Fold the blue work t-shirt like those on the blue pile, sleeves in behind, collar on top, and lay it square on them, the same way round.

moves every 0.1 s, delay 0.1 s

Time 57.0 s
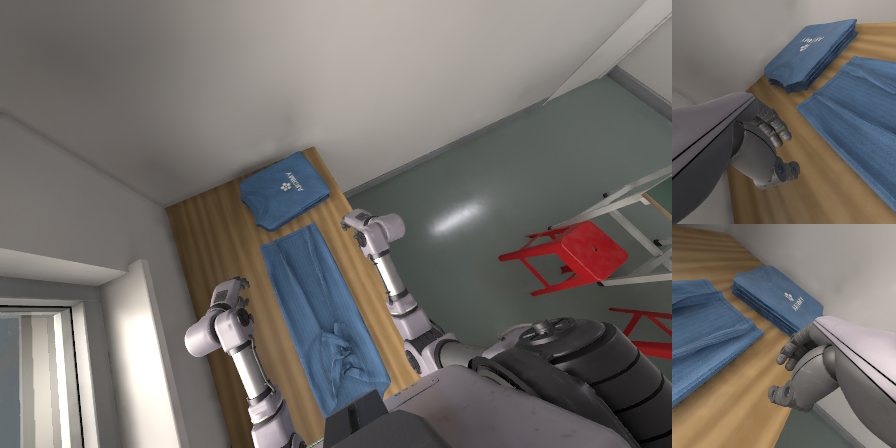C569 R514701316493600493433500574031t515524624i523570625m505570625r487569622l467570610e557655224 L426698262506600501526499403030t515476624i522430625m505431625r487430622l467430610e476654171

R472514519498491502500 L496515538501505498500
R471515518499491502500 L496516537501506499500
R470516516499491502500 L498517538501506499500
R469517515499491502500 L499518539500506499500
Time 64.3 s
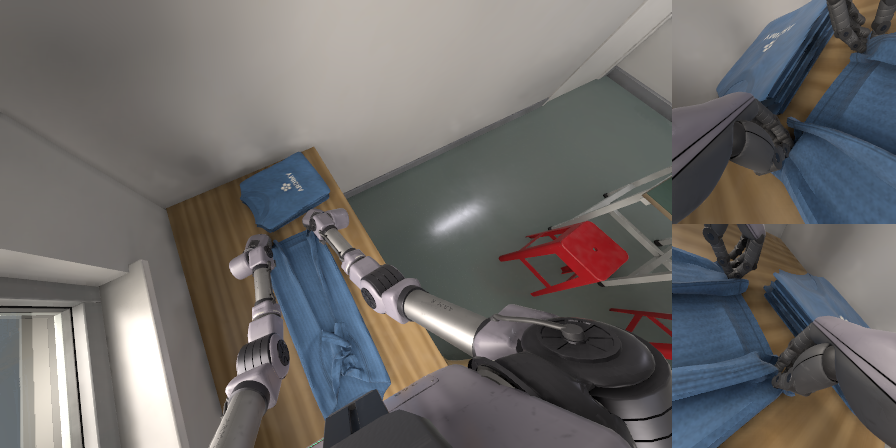C568 R477732330498600499412499548000t515539625i521555625m505553627r489547621l472549609e531643260 L430733308500600501504501400000t515449619i521445624m505446624r489449622l471448610e462646221

Lt505480489i498519492
Ri498479490
hold
Lt505479488m500508496r500501500l500501500
Li498520491
R502503497 L500503496
R501499499498500500500 L500499498499500499500r500501500
R501494499497500501500 L500495499499500498500
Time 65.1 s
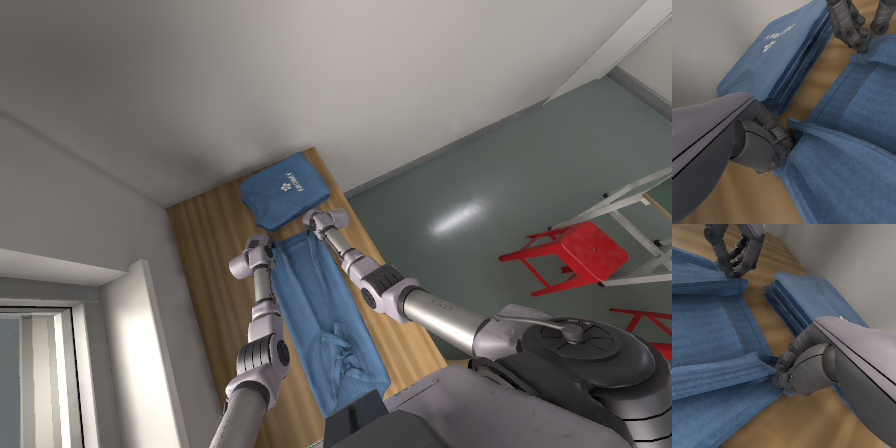C568 R477732330498600499412499548000t515539625i521554626m505553627r489547621l472549609e531643259 L430732308500600501504501400000t515449619i521445625m505448624r489450621l471449610e462646221

R501489500495500502500 L500489499499500497500l500501500
R502485499493500503500 L501485498499500496500
R503481498491500504500 L501481496499500494500
R504478495490499505500 L501477494500500492500
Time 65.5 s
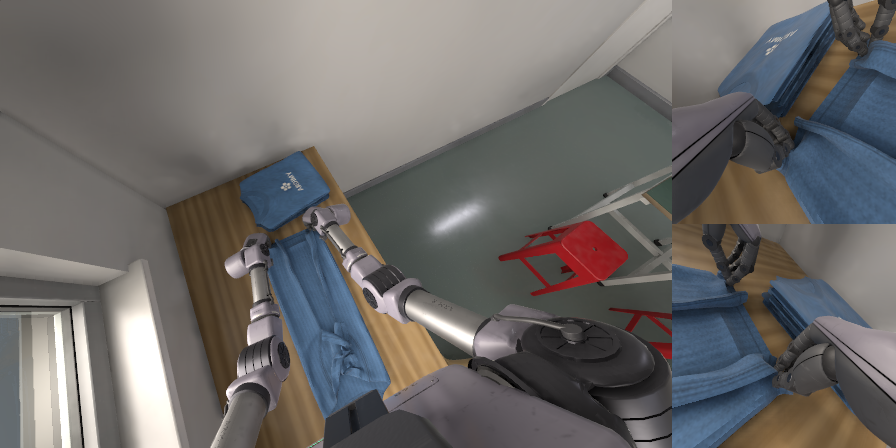C569 R477728330496600492412500548000t515539625i521554626m505553627r489547621l472549609e532643260 L431728308505600500504500400000t515449619i521445625m505448624r489451621l471450610e463647219

R504474494491499505500 L502474492500500492500
R505474493491500504500 L504473492500500493500
R504481494494500503500 L503481494500500495500
Lr500498500l500498500
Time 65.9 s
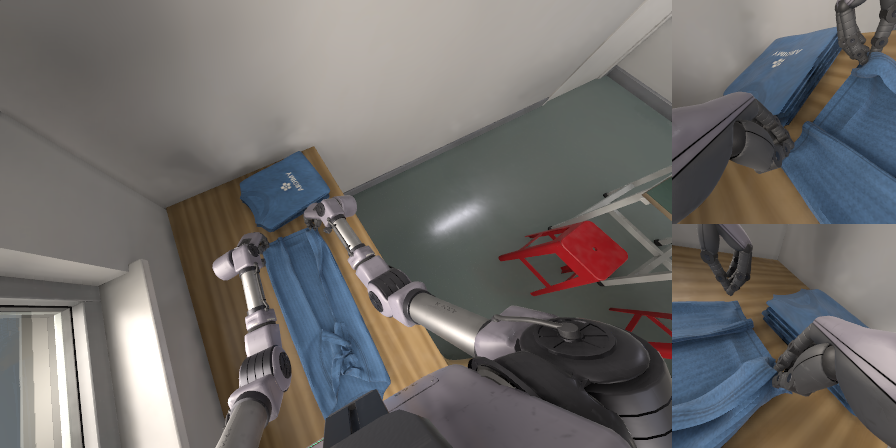C569 R478717327489597478412501548000t515539625i521554626m505553627r489547621l472549609e536646257 L432717304515599500504499400000t515449619i521445625m505448624r489451621l471450610e464649214

L500500499
R500500500499500500500 L500500500
Lt503486492i499516494m500506498l500499500
Lt502493496i499511496m500504499
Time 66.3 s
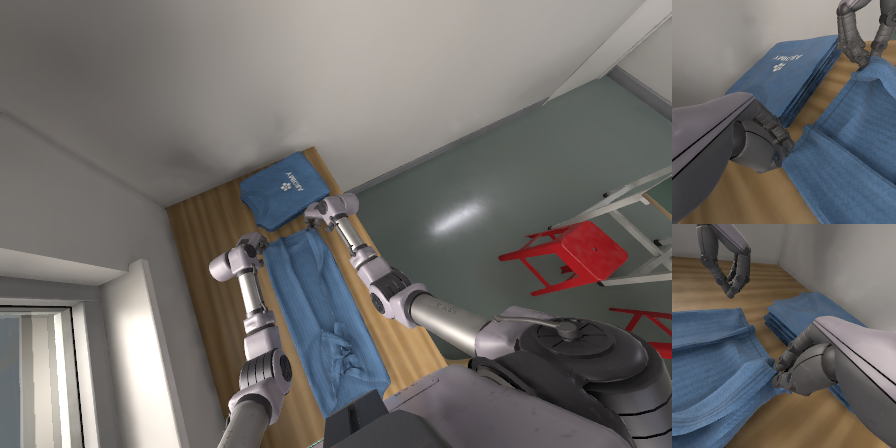C569 R479715326488596476412501548000t515539625i521554626m505553627r489547621l472549609e537646257 L432715304517599500504499400000t515449619i521445625m505448624r489449621l471449610e464650213

R500500500 Lt501501499i499507498m500502500
L500500500t500508502i500502500m500499501
L500501500t499510502i500499500m500496501r500497501l499497500
L500502501t499519503i501489501m500490501r499491501l498492501
